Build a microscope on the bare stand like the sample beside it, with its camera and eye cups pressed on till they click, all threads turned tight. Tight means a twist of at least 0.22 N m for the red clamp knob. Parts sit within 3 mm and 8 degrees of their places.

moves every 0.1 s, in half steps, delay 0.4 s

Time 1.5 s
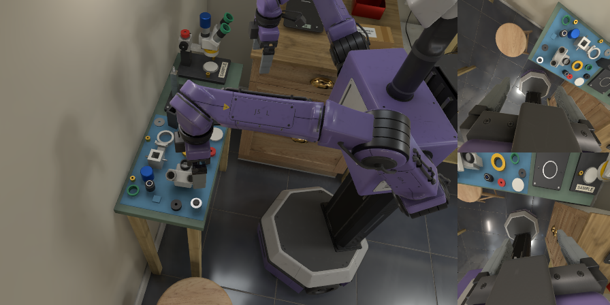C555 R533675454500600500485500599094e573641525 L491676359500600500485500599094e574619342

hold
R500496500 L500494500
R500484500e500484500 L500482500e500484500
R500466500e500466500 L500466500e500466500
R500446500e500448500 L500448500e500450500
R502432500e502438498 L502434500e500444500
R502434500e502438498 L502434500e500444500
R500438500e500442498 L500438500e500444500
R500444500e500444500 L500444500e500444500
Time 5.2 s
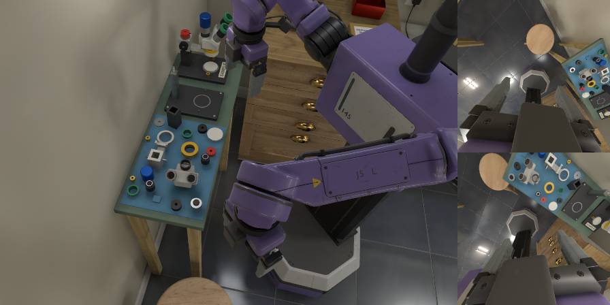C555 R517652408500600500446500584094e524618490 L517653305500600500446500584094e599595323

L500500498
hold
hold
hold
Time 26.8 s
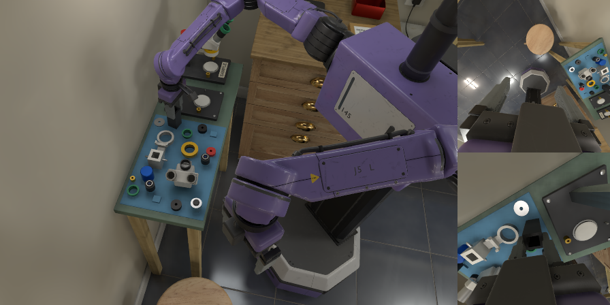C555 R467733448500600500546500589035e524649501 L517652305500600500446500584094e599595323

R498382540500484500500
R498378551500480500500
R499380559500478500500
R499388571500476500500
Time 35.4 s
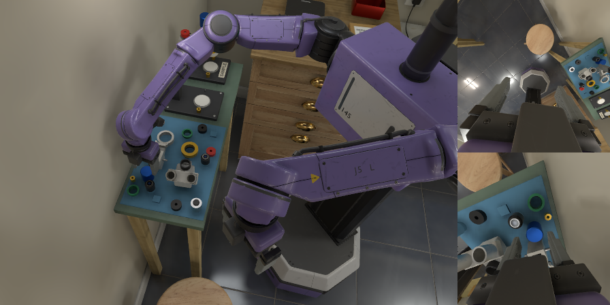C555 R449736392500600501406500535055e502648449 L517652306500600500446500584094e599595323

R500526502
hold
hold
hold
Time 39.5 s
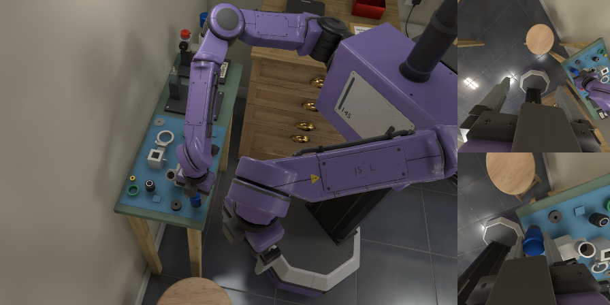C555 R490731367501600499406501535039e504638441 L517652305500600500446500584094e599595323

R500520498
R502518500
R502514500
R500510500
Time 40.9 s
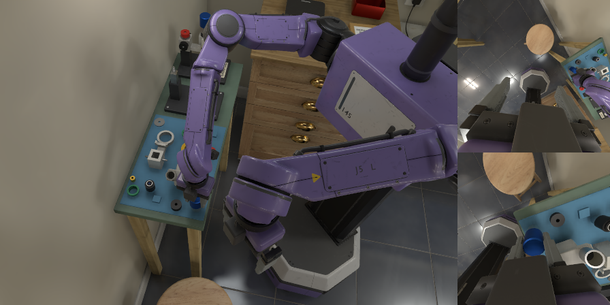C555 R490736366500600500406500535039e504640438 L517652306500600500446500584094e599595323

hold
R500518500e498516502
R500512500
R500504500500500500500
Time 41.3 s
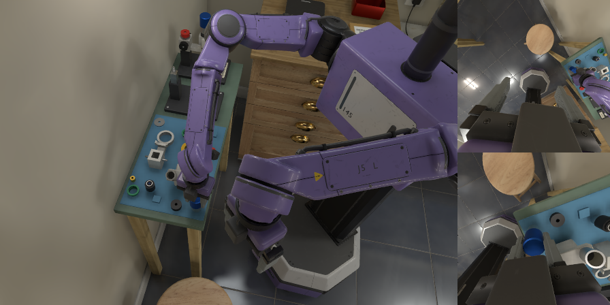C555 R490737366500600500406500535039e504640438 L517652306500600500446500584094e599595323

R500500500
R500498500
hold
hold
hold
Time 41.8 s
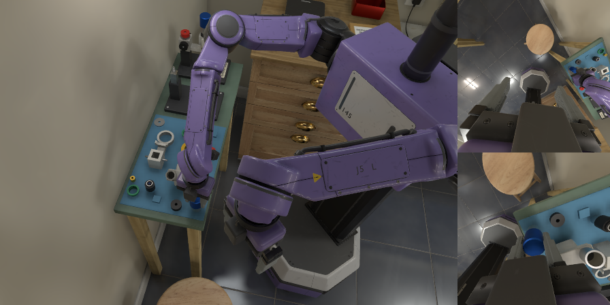C555 R490737366500600500406500535039e504641438 L517652306500600500446500584094e599595323

R500498500500498500510
hold
hold
R500500500500500500500
R500490500
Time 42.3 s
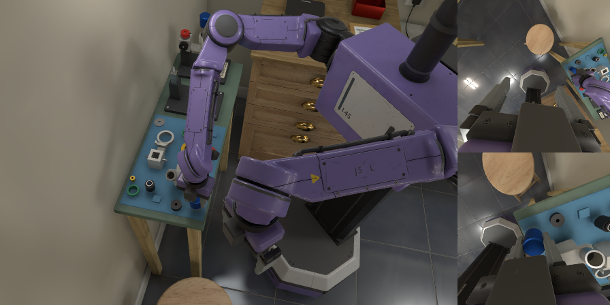C555 R490736366500600500406500535039e504641438 L517652305500600500446500584094e599595323

R500470500
R498446502500502500500
R493428505500504500500
R477430512497512504500e503466529
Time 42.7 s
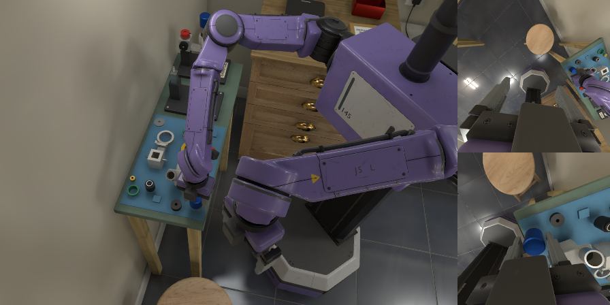C555 R490736366500600500406500534049e504641438 L517652305500600500446500584094e599595323

R457444522495526507500e501476537
R439462533492536509500
R425474539492544511500
R421480542492546511474
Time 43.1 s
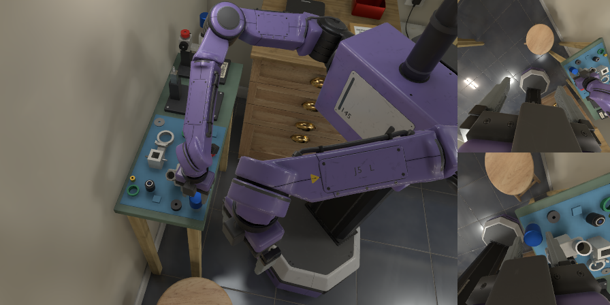C555 R489728367499600500407499536049e504637440 L517652305500600500446500584094e599595323

R418486543492548511500
R419492541490546510500
R417500539489546512500e497508524
R418512535489546512500
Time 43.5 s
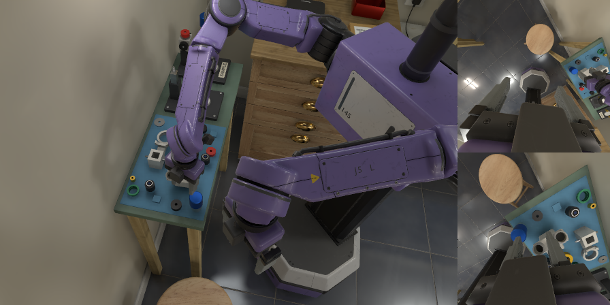C555 R479721372494600496415497553049e504633446 L517652306500600500446500584094e599595323

R418526535491548513500
R420536534491548513500
R423542532491548513500
R425544532491546513500
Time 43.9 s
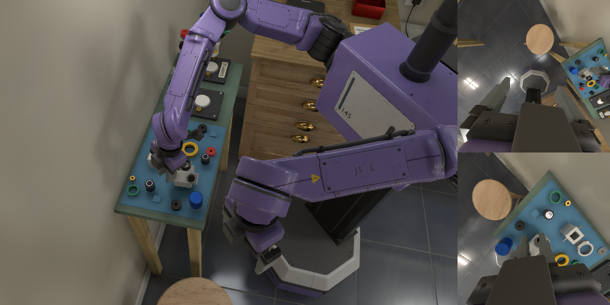C555 R466720378487599493432496573023e505632451 L517652305500600500446500584094e599595323

R425546532489546512500
R427546531489544512500
R434548528492542511500e495538485
R449548523494532509500e495536483
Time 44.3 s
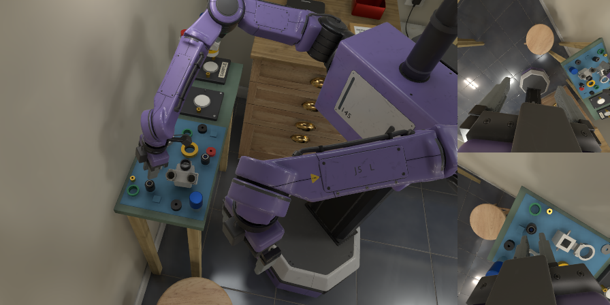C555 R453726383479598493454496589023e504635452 L517652305500600500446500584094e599595323

R469548514497520506500e497534485
R484540507
hold
hold
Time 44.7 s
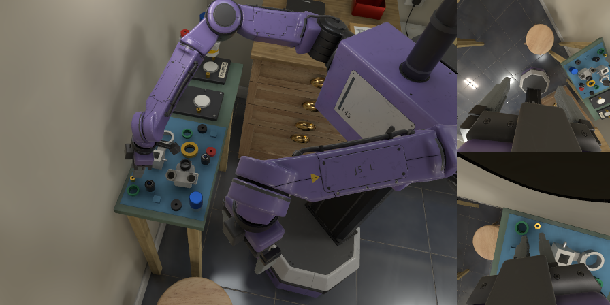C555 R442733388472596495477499597023e503639449 L517652306500600500446500584094e599595323

hold
hold
hold
hold
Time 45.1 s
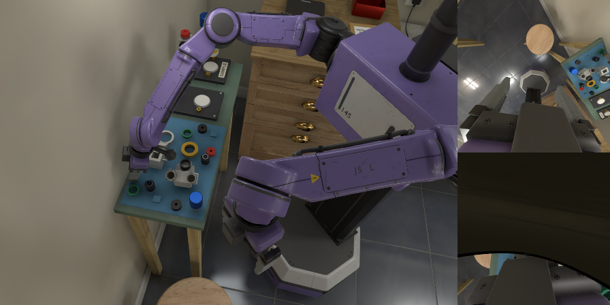C555 R439739389470595495484499599023e503644447 L517652305500600500446500584094e599595323

hold
R502510500
R502522500
R502536500498500500500
R502542500
R502540500
R502530500
R502520500
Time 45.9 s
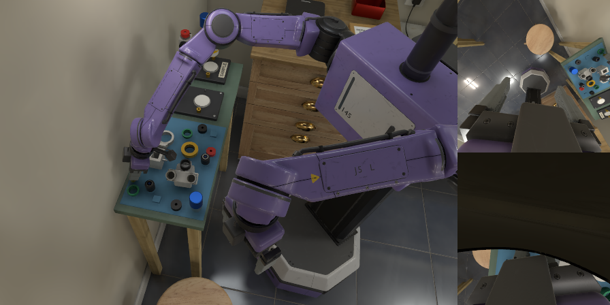C555 R439741389470595495483499599023e503645446 L517652305500600500446500584094e599595323

hold
hold
R500500500
hold
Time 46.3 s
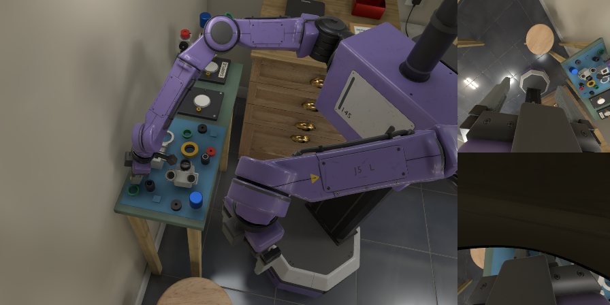C555 R439747390470595495483500599023e503648444 L517652305500600500446500584094e599595323

hold
R500500500500500500477
hold
hold
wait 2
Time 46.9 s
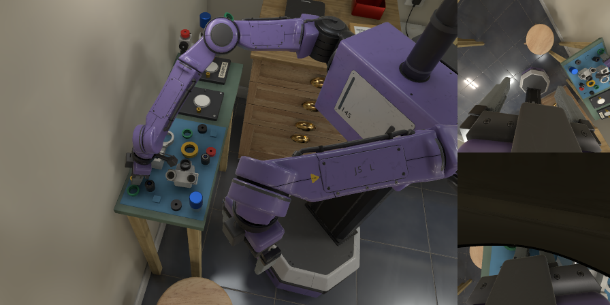C555 R439748390470595495483500599023e503649444 L517652305500600500446500584094e599595323

hold
R500478500
R502458500
R509436504493506493500
R519428510487510483500e502470555
R529430518479514473500e502478572
R538438526475516469500
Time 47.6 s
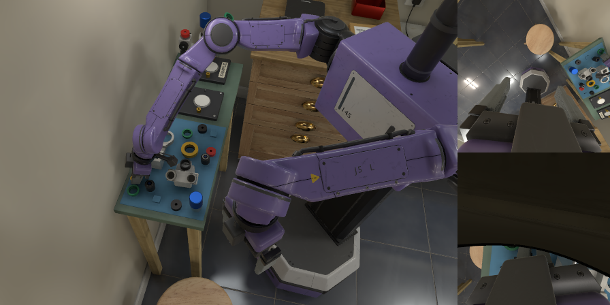C555 R439748389470595495483500599014e503648444 L517652305500600500446500584094e599595323

R550456546474518464500
R563470565473520462500
R575482586475520463500
R583488599476520465500e541510634
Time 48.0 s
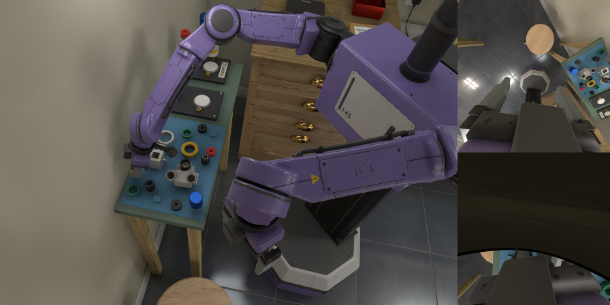C555 R442737391476597490488507599014e503643451 L517652305500600500446500584094e599595323

R585492608481520470500e553518636
R586494614487518473500
R581498617492516480500
R575504620498514487500
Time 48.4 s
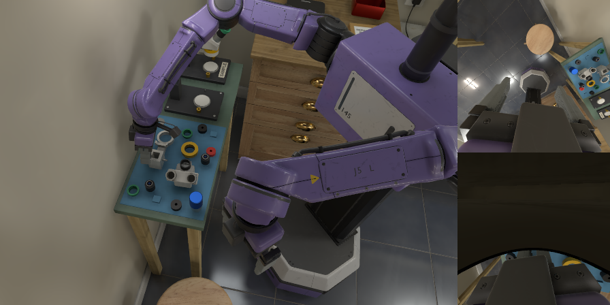C555 R450732400493597478501522598014e505641468 L517652305500600500446500584094e599595323

R566512625505512495500
R554520631514510503500
R541526634520508512500
R531532636526506521500
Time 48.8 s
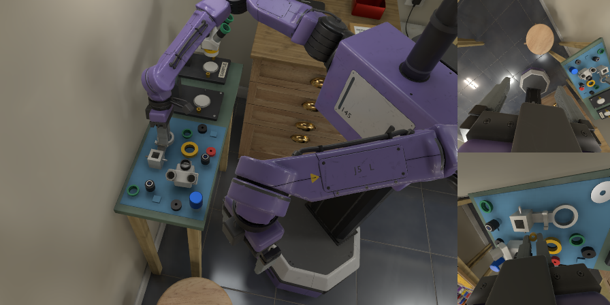C555 R463730417504595470515530594014e515644489 L517652306500600500446500584094e599595323

R521536634531504528500
R514536631534502533500
R513530623536502535500
R519522616536502535500
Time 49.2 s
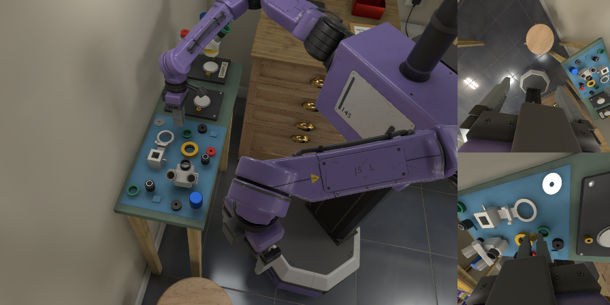C555 R472732438502596474520525595014e530652506 L517652306500600500446500584094e599595323

R532512610529502530500
R551502607522502523500
R564492600513500515500
R575484588
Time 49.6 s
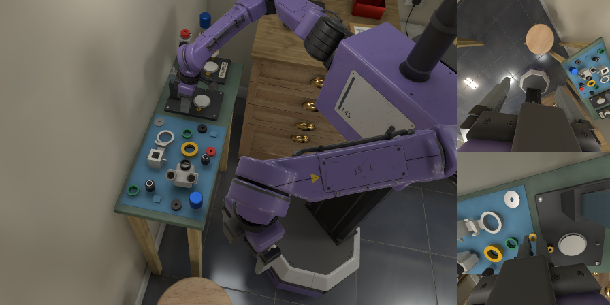C555 R475738458485598490519513597014e546662515 L517652306500600500446500584094e599595323

R572482573
R560488556504500503500
R540500536
R523512521
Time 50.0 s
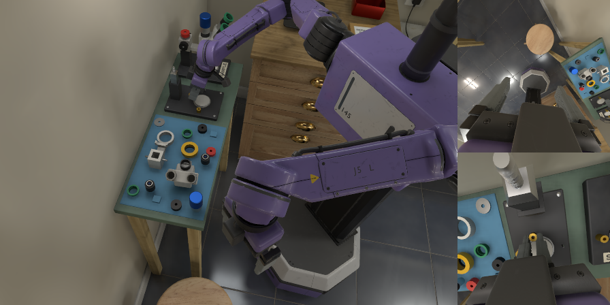C555 R482739475471596503518503598014e565667519 L517652305500600500446500584094e599595323

R511514508
R504512503
hold
hold
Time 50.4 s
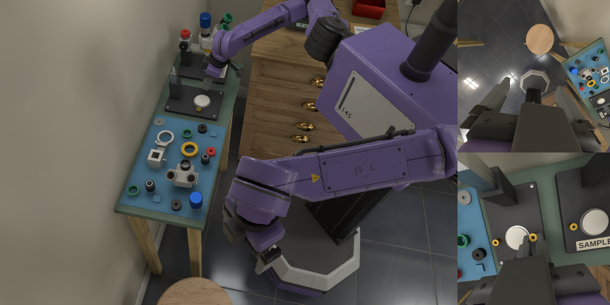C555 R492737485469595505518501598014e582667519 L517652306500600500446500584094e599595323

hold
hold
hold
R500502500500502498500
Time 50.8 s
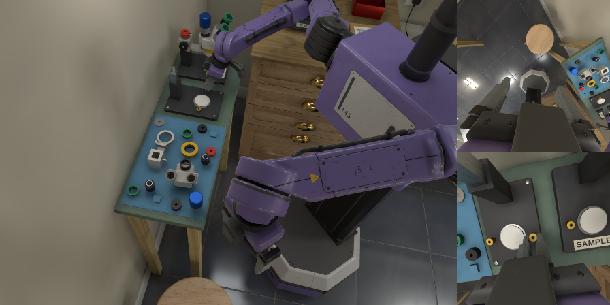C555 R493739486469595505518501598014e584667519 L517652306500600500446500584094e599595323

R500508500
R500514500
R500520500500500498500e492508498
R500522500e494508499
R500520498e494508499
R500518498e496506499
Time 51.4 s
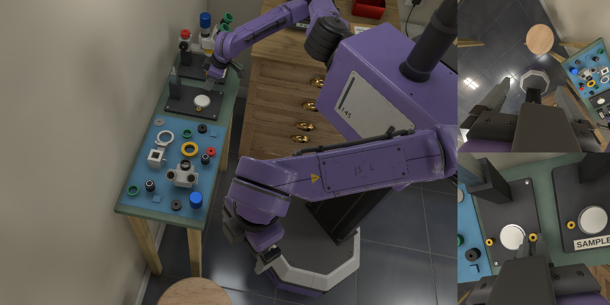C555 R493739486470595505519501598014e583667519 L517652306500600500446500584094e599595323

R500516498
hold
R500506500
hold
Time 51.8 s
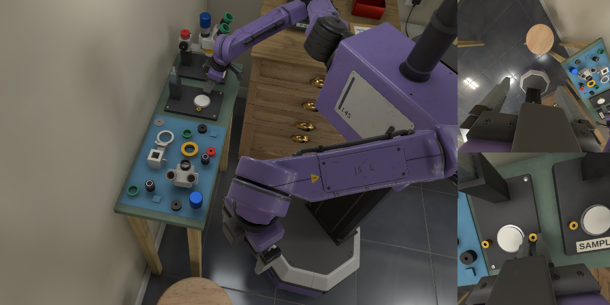C555 R493743486471595505519500598014e582668519 L517652306500600500446500584094e599595323

hold
R500502500500500500511
hold
hold
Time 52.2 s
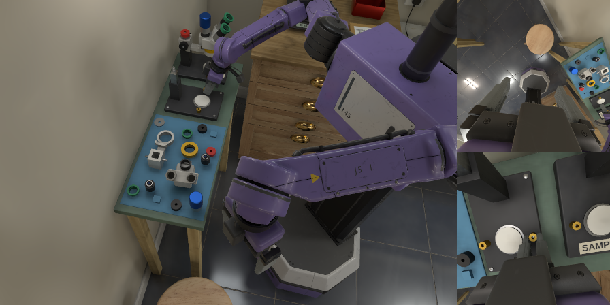C555 R493745486471595505519500598014e581669519 L517652306500600500446500584094e599595323

hold
R500496500
R500478498
R497458493500496498500
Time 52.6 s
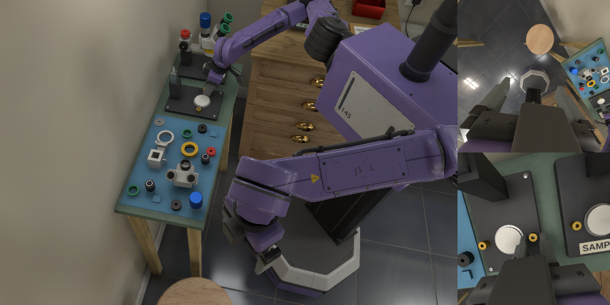C555 R493745486471595505519500598025e581669519 L517652305500600500446500584094e599595323

R489444473503484496500
R477444451503468494500
R467456430505456493500e428484504
R459470417506452491500e408486501
R456480410506450491500e395486494
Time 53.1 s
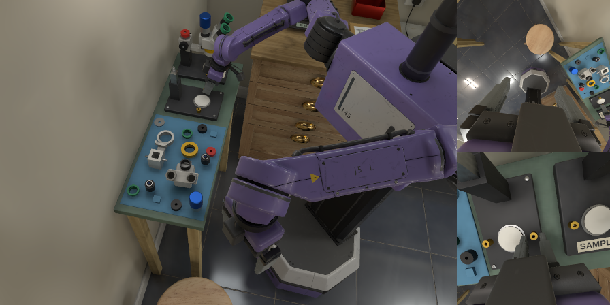C555 R493741486471596505518500598025e582668519 L517652306500600500446500584094e599595323

R455486406506448491531
R455488406506448491500
R455490406506448491500
R455490406506450491500
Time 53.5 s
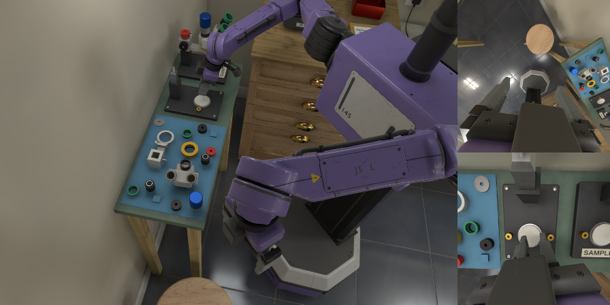C555 R488734475474597502495497600025e572665520 L517652306500600500446500584094e599595323

R455490406506450491500
R455490406506450491500
R457490406506448491500
R457490406506448491500
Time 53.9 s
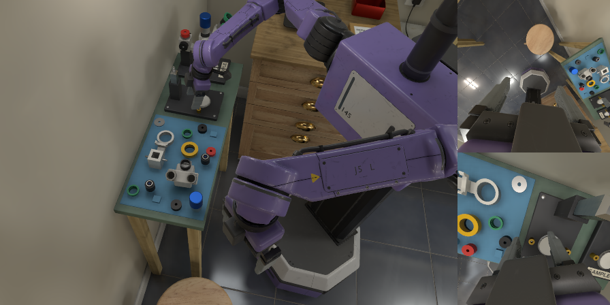C555 R480733460479598498466495594056e554661518 L517652306500600500446500584094e599595323

R457488406506448491500
R455488406506448491500
R455490408505450493500
R455490408505450493500
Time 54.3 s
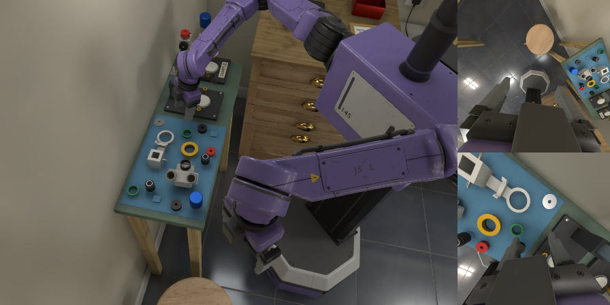C555 R473731445485599497441494581056e535654510 L517652306500600500446500584094e599595323

R455490408503450493500
R457488406504448491500
R457490408506448491500
R460492411506450491500e455500396
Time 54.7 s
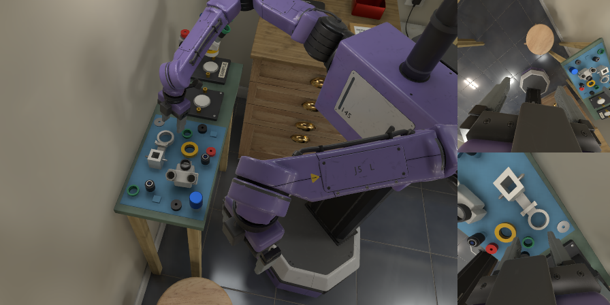C555 R466730430491600497420495560056e520647496 L517652305500600500446500584094e599595323

R464500420503456493500
R474516442503468494500
R484528466
R492528486
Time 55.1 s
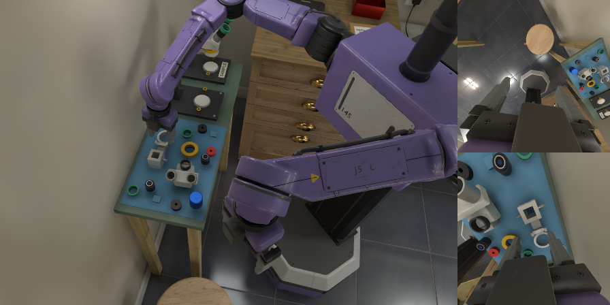C555 R459728416498600499406498535056e510643480 L517652306500600500446500584094e599595323

hold
hold
hold
hold
